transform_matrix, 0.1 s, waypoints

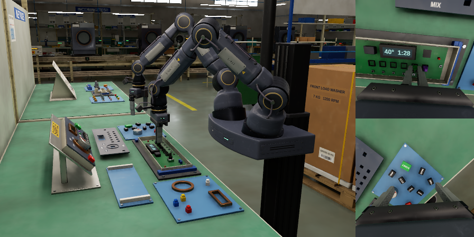R 446 -405 919, 0 0 -100, -70 -71 -1, 110. L 433 -69 865, 0 0 -100, 1 -100 0, 12. Base. Camera 795 1245 1302, -31 -92 -24, -95 32 1
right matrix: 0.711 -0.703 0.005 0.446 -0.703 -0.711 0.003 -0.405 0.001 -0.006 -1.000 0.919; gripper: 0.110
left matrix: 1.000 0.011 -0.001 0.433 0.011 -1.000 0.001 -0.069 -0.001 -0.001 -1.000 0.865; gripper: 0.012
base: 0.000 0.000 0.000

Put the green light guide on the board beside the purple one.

right matrix: 0.715 -0.699 0.005 0.446 -0.699 -0.715 0.002 -0.404 0.002 -0.005 -1.000 0.919
left matrix: 1.000 0.011 -0.001 0.433 0.011 -1.000 0.001 -0.069 -0.001 -0.001 -1.000 0.863; gripper: 0.009
